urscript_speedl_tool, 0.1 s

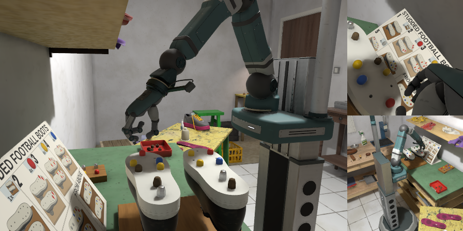R -83 193 639, 0 100 1, -78 0 -62, 12, tips 18 27 107, 18 66 108, 6 43 74. Base. Camera 409, 0 19 98, 100 -1 0

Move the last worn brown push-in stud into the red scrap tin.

speedl(in_tool([0.174, 0.146, -0.016, -0.04, 0.07, -0.28]), a=5)
rq_move(221)
set_thumb([0.000, 0.000, 0.000])
set_index([0.000, 0.000, 0.000])
set_middle([0.000, 0.000, 0.000])
set_base([0.000, 0.000, 0.00])
